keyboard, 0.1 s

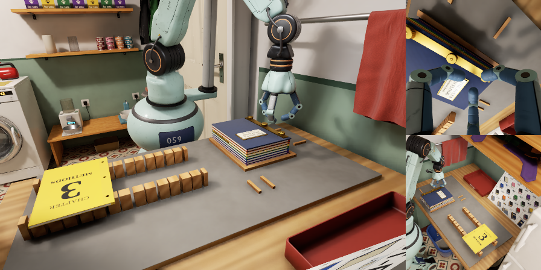R 209 255 673, -1 100 1, 47 1 -88, 30, tips 0 -23 132, 20 11 132, -20 12 132. Base. Camera 363, -2 40 92, 100 4 0

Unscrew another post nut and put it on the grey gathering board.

> d1 s2 e12
